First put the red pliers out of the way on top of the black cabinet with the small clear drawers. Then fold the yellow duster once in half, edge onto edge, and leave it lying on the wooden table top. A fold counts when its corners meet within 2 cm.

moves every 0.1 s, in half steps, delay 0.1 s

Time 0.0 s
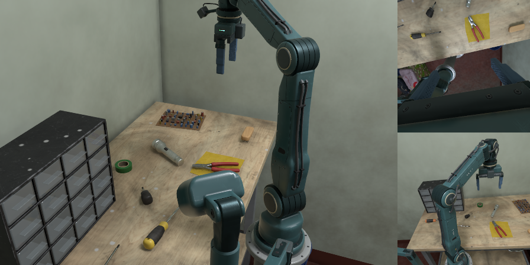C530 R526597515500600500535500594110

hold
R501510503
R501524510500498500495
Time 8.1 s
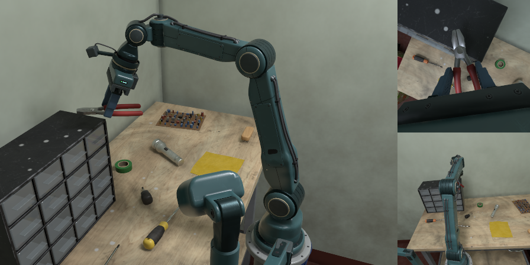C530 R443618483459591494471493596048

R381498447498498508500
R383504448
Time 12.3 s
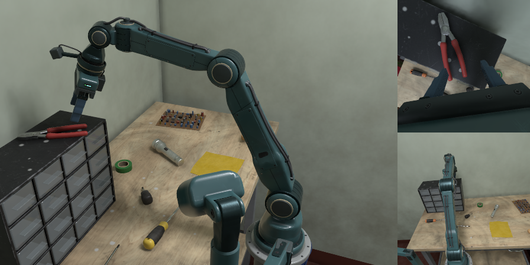C530 R423617479458591501475487596070

R606530569507514476500
R603534565502516480500
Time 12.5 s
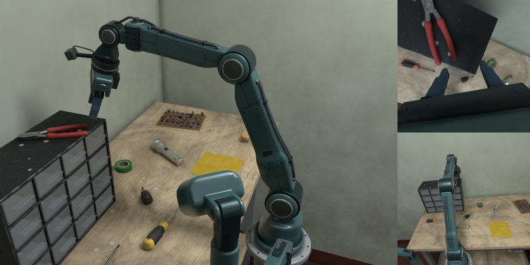C530 R436619487467594508478484596066

R602538564499516486500
R600540563498516487500
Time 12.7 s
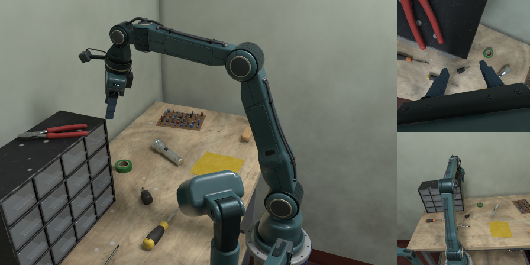C530 R443621492472596510481484597066

R598544562497518489497
R596548561499518490500
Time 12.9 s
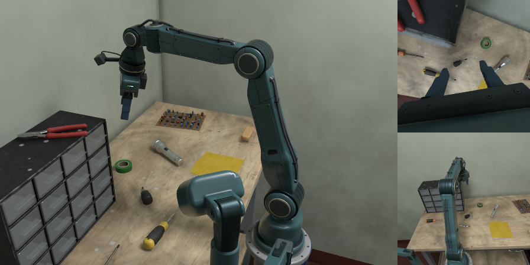C530 R455626500478597511486486598066

R596550558498518492500
R594552557498520492500
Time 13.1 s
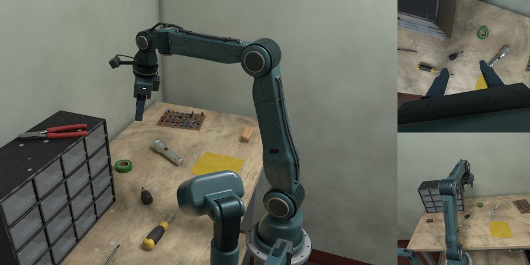C530 R464630506481598511492487599066

R596556558496522491500
R594558557496522491500
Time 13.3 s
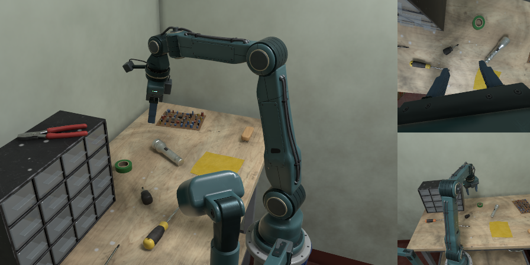C530 R473635511485598511497488599063

R592558556493520492500
R590556555495520493500
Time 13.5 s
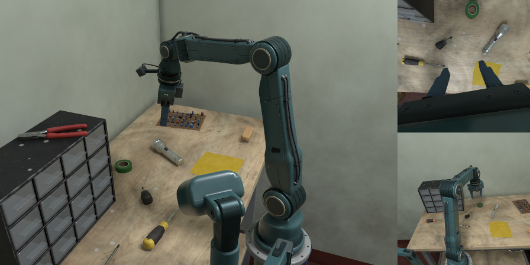C530 R482641517488599511504490599063

R592558556493520492497
R591558554495522493500
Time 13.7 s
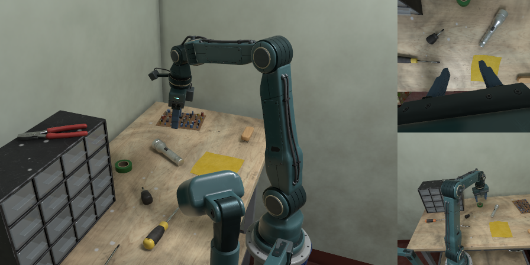C530 R490646522491599509510492599063

R593560555492522493500
R591558554492522493500
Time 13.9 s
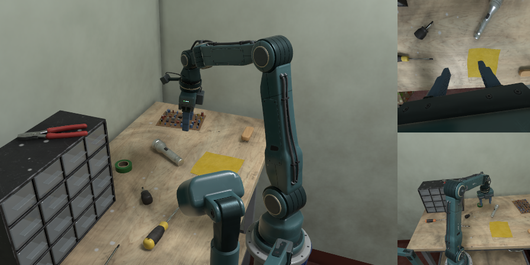C530 R497650526493599508515493599060

R592558556492522493500
R589558554492522493500
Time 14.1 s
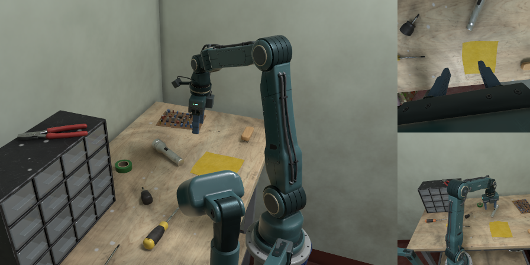C530 R508657532496600505524496597060

R584554550493520496497
R565540539495516497500
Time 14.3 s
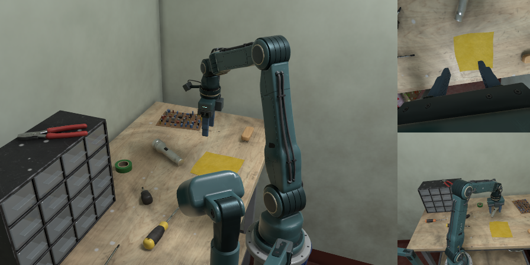C530 R516663538499600503531498595060

R544526527497510498500
R520514514
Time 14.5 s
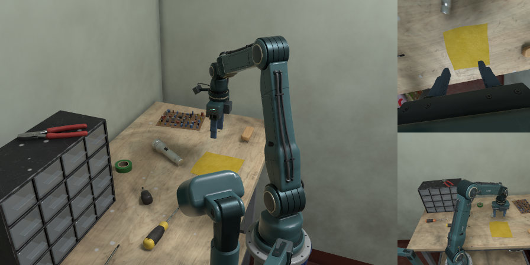C530 R523667542499600501536500593060

R509506505
hold
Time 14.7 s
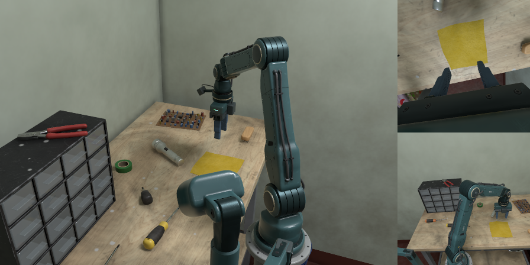C530 R526669544500600500538500592057

hold
hold
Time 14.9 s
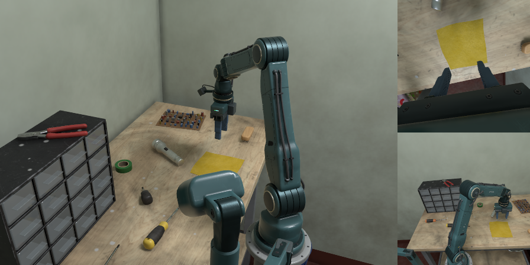C530 R526669544500600500538500592057

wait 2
R497516501
R495538502
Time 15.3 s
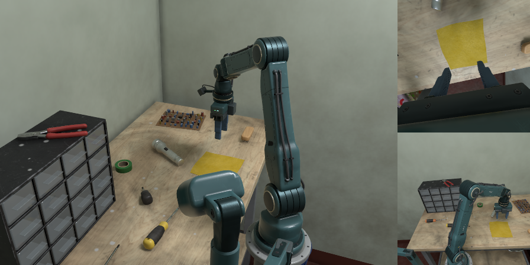C530 R526669544500600500538500592057

R491574504500502500500
R490600506
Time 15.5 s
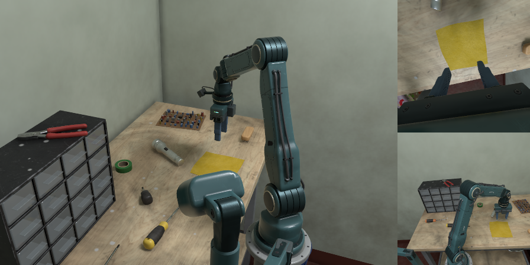C530 R526671544500600500538500592057

R490618506
R491618504
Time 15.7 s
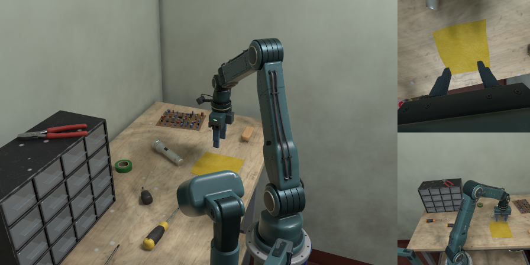C530 R525678544500600500539500592057

R495600502
R497580501
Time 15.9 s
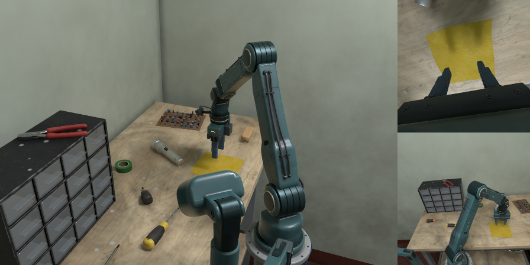C530 R524692545500600500539500592057

R499552502
R499532502
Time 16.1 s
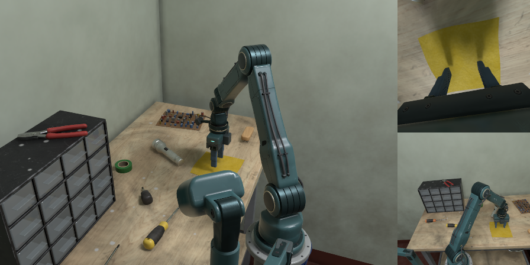C530 R524700545500600500539500592057

R500514500
hold
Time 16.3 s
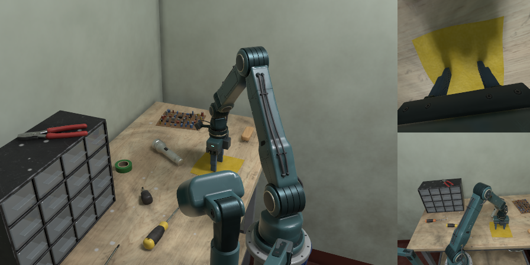C530 R523704545500600500539500592057

hold
R500506500500500500490
R500506500500500500490
R500506500500500500490
hold
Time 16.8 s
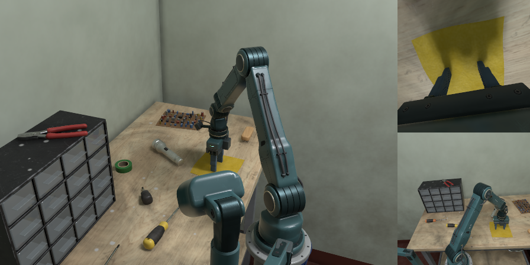C530 R523704545500600500539500592057

hold
R501506498500500500490
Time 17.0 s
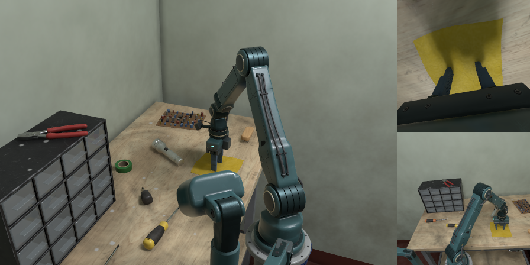C530 R523704545500600500539500592047

R501506498500500500490
R501506498500500500490
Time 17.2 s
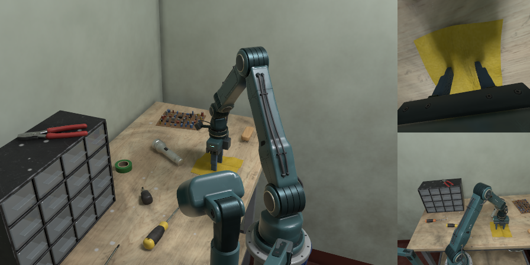C530 R523704545500600500539500592047

R501506498500500500490
R501506498500500500490
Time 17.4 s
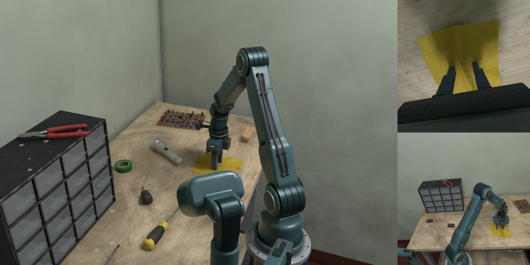C530 R523704545500600500539500592037

R501506498498500499490
R500506500498500499490
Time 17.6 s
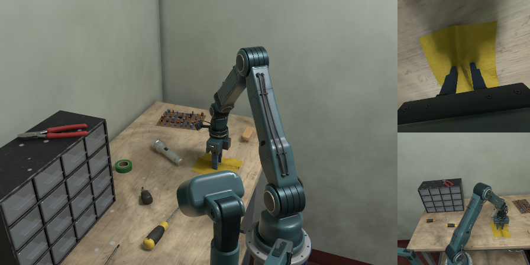C530 R523704545500600500539500592027

R500506500501500498490
R501506498500500500491
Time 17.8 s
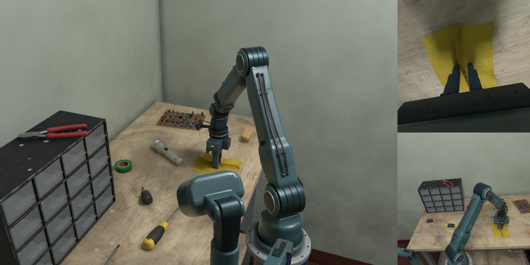C530 R523704545500600500539500592018

R501506498500500500493
hold
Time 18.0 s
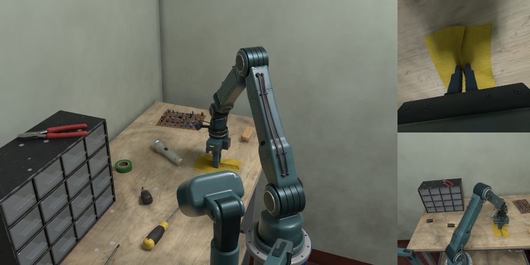C530 R523704545500600500539500592008

R501506498500500500495
hold
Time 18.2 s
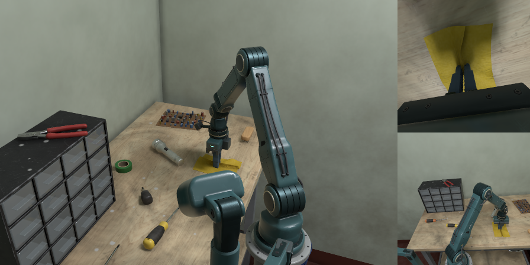C530 R523704545500600500539500592005

R501506498
hold
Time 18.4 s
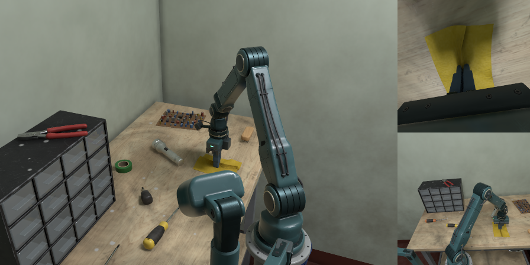C530 R523704545500600500539500592002

hold
R503484499498500499500
R503460502
R503436506
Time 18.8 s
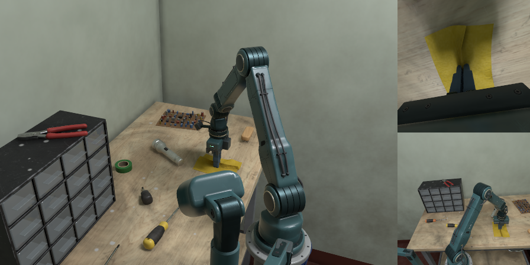C530 R523703545500600500539500592002

R506428510
R510436519
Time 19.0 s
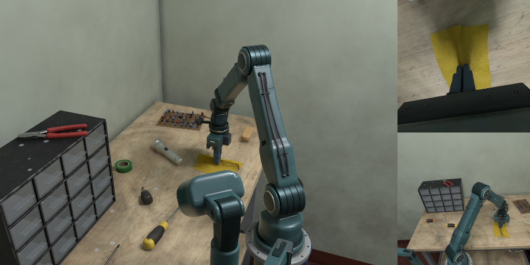C530 R524698545500600500539500592002

R515452534
R522476551
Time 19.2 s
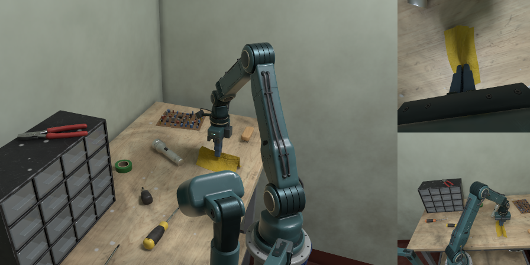C530 R524693546500600500539500592002

R526498563
R530528569
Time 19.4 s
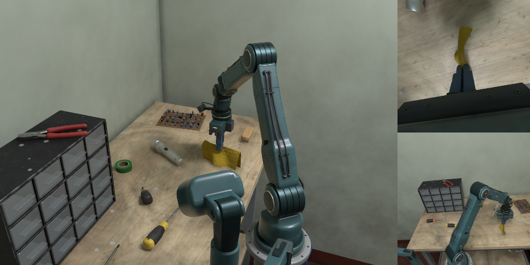C530 R526688550500600500539500592002

R532550570
R530562565
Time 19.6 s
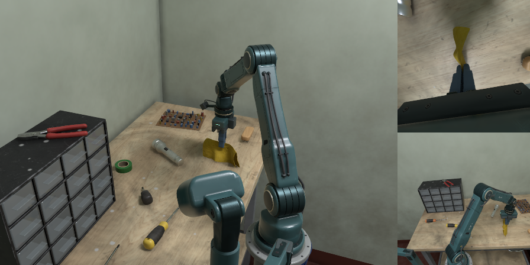C530 R529690558500600499539501592002

R525560558
R520546546
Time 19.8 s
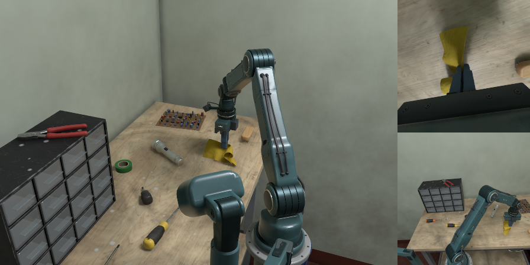C530 R531694563500600499539501592002

R515530534
R510514519
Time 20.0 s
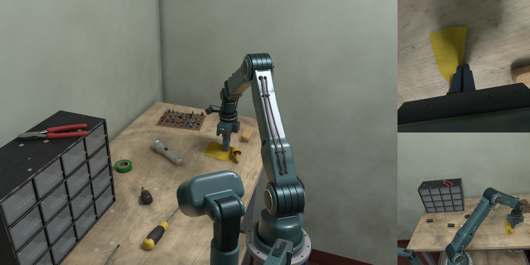C530 R534701569500600499539501592002

hold
hold
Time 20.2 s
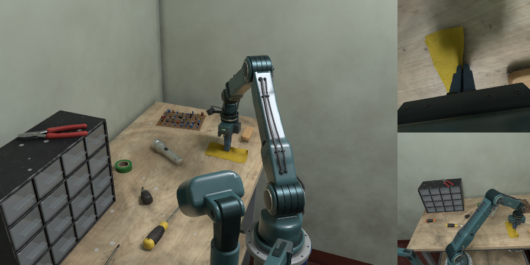C530 R535702571500600499539500592002

hold
R500498500500500500530
hold
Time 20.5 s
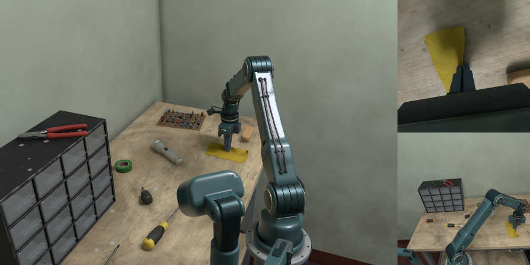C530 R535702571500600500539500592002

hold
hold
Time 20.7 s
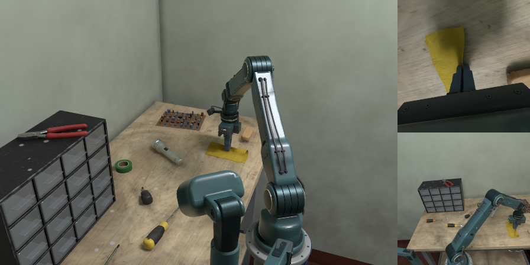C530 R535702571500600499539500592002

hold
hold
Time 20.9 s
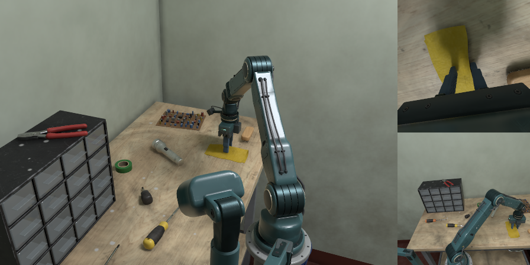C530 R535702571500600500539500592032

hold
R499490502
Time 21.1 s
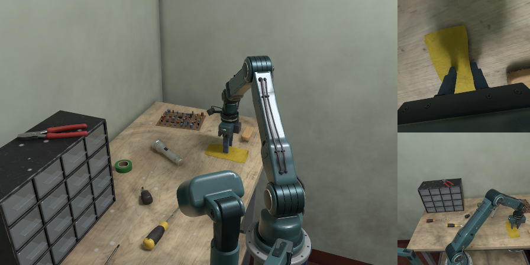C530 R535702571500600500539500592032

R502474505500500500516
R503446506
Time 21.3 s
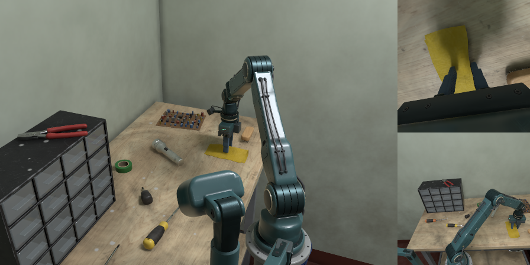C530 R535701572500600500539500592032

R506424506500500500540
R508406498500500500536
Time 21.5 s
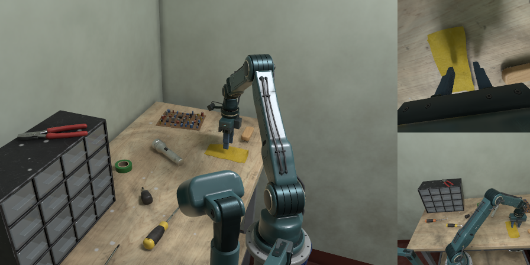C530 R535696572500600500539500592051

R510402487498500499540
R510402483
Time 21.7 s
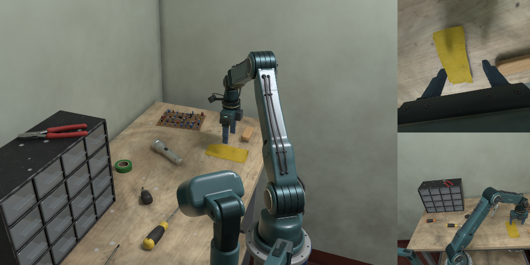C530 R536687572500600500539500592087

R508410482500500500513
R508430486
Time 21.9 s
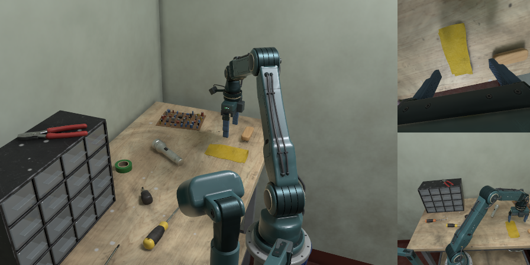C530 R537677570500600499539501592110

R505454491
R502478497
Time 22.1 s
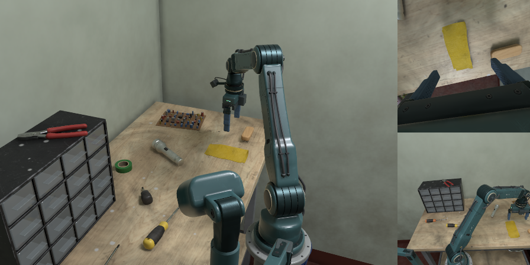C530 R538671569500600500539500592110

hold
hold
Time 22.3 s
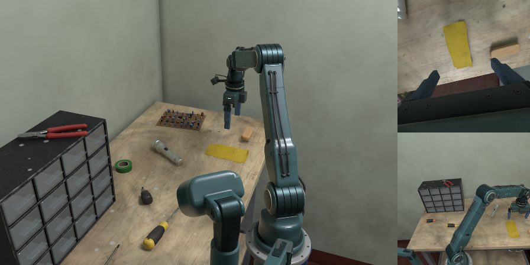C530 R538669569500600500539500592110

hold
hold
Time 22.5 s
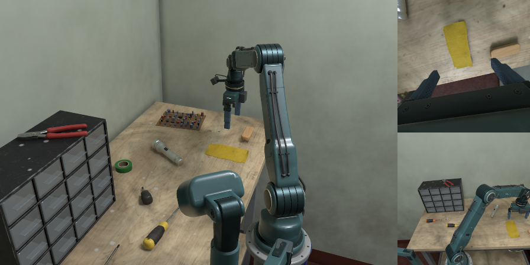C530 R538669569500600500539500592110

hold
hold
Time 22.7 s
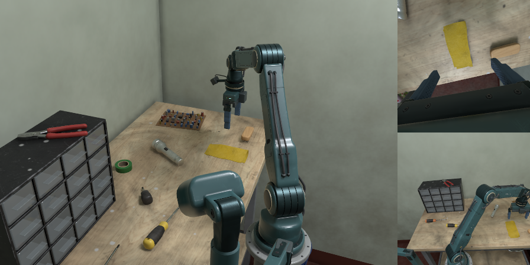C530 R538669569500600500539500592110

hold
hold
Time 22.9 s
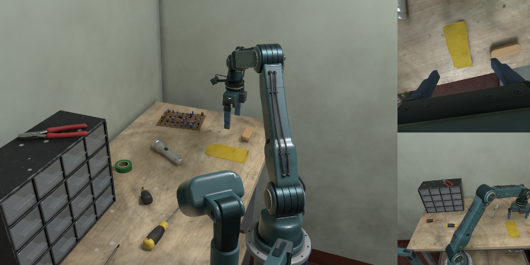C530 R538669569500600500539500592110

hold
hold
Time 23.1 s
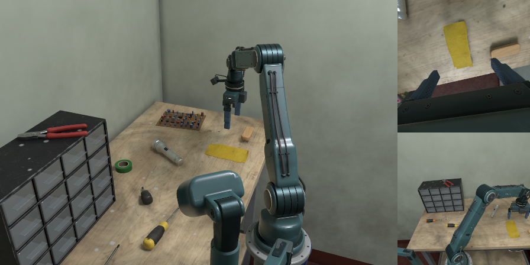C530 R538669569500600500539500592110

done
